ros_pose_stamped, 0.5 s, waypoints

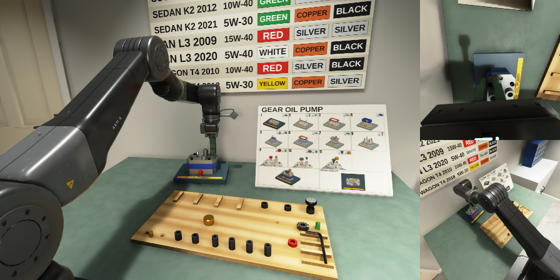R 792 -84 95, 0 0 -100, -99 -16 0, 15. Base. Camera -94 -308 410, 93 25 -28, 24 -97 -5
pose: {position: {x: 0.7923, y: -0.0844, z: 0.0952}, orientation: {x: 0.760, y: -0.649, z: -0.001, w: 0.000}}
gripper: {position: 0.0146}
base: {forward: 0.0000, left: 0.0000, turn_left: 0.000}

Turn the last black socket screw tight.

pose: {position: {x: 0.7974, y: -0.0797, z: 0.0947}, orientation: {x: 0.986, y: -0.168, z: -0.002, w: 0.001}}
